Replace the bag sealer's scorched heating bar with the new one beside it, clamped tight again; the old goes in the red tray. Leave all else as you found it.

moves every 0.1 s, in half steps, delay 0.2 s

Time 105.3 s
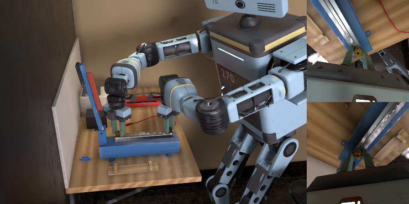C526 R462682543500600500575500434026e494618613 L516683549500600499566500575024e547627479

R500500500500612500500 L500500500500612500500
R500500500500612500500 L500500500500612500500
R500500500500612500500 L500500500500612500500
R498500501500612500500e500498500 L500500500500612500500
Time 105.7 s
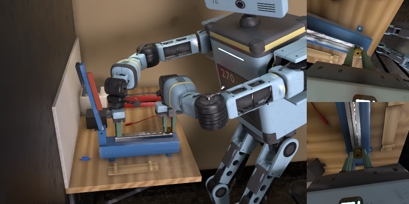C526 R462682543500600500503500400025e494619613 L516683549500600499600500503024e546622479

R498500501500606500500 L500500500500606500500
R498500501500574500500 L500500500500572500500
R498500501500530500510 L500500500500528500510
R498500501500468500508 L500500500500468500509
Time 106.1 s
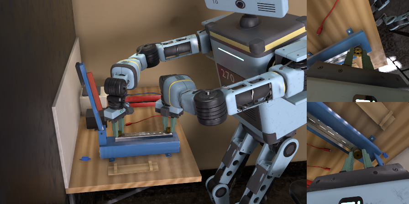C526 R462682543501600500439500421025e494619613 L516683549500600499579499439024e545620479

R498500501500416500500 L500500500500416500500
R502500499500392500500 L500500500500394500500
R503500501500388500500 L500500500500388500500
R501500502500388500500 L500500500500388500500
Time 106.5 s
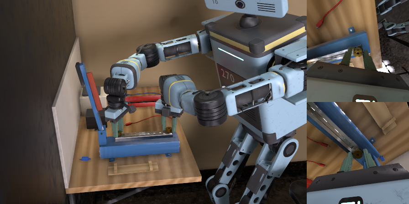C526 R462682543500600500479500402033e494619613 L516683549500600499598500479033e546621479

R500500500500388500500 L500500500501388502500
R499500498500388500500 L500502500500388500500
R500500500500394500500 L499500498500396500500
R500500500502426499500 L500500500500428500500
